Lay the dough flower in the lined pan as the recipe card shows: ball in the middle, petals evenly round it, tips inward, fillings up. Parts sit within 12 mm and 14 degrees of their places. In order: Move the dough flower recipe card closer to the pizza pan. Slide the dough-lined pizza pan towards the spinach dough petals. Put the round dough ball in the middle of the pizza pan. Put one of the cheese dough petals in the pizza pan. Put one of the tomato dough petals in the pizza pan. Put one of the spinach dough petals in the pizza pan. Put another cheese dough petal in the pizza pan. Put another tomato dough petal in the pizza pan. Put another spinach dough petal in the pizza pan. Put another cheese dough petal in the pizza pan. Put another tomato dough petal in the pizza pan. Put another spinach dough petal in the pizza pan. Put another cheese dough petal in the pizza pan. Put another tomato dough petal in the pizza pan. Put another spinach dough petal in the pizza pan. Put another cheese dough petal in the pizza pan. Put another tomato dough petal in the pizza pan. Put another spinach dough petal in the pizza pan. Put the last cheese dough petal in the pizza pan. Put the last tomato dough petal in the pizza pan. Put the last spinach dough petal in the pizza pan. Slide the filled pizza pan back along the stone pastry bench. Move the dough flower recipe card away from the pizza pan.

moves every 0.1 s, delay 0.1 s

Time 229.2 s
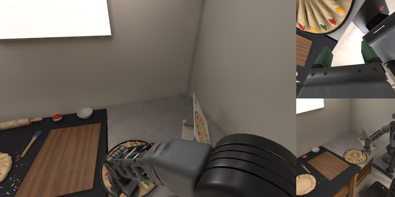C533 R477649309500600500585500448080e530546268

R500500501 B503500544
B503500537
B503500530
R501500501 B503500524
B502500517
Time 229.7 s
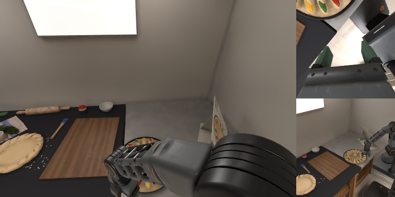C533 R477649309500600500585500448080e530546268

B501500510
hold
hold
B500500500
B505500499
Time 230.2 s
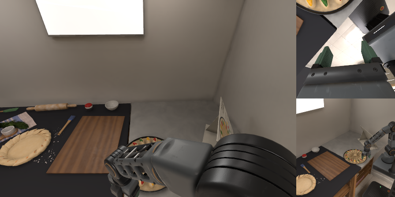C533 R478649310500600500585500448080e530546268

B518500495
B532500491
B537500492
B530500496
B515500499
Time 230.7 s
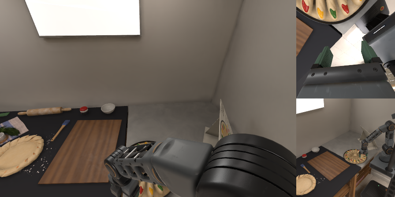C533 R478649309500600500585500448080e530546267

hold
hold
hold
hold
hold
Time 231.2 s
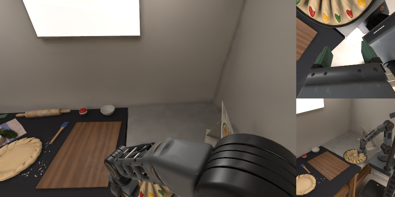C533 R478649310500600500585500448080e530546268

hold
hold
hold
hold
R499505500
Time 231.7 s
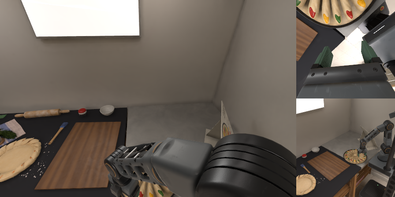C533 R478649310500600500585500448080e530546268

R497511499
R495522498
R493531497
R491538497
R490540497
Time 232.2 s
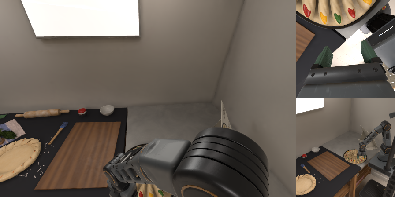C533 R475659309500600500586500448080e524547273

R492535497
R494526497
R496516498
R498509500
R499504500
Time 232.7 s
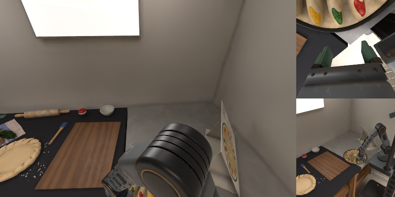C533 R472674307500600500585500448080e511553281

hold
hold
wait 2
R501505500
R502512501
R503520501
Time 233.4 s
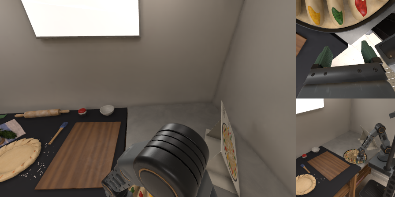C533 R471675307500600500586500448080e509554282

R503524501
R503522502
R503516504501501500500
R504508505
R504503505
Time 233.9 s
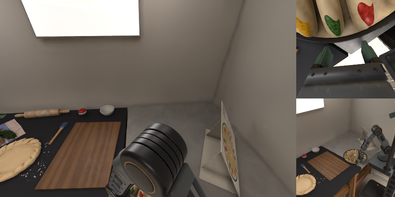C533 R473685308500600500585500448080e503559287

hold
hold
hold
hold
hold
R501500503
